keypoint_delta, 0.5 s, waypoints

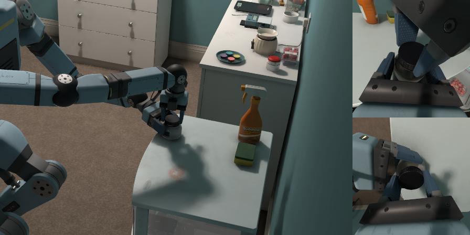R 63 986 1593, 0 100 0, 99 0 -16, 54. L 58 1024 1598, 74 25 -63, -65 1 -76, 71. Camera 1856, 4 53 85, 100 -8 0

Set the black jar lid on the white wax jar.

R500502500498500536504500467 L500500500508499509493500492
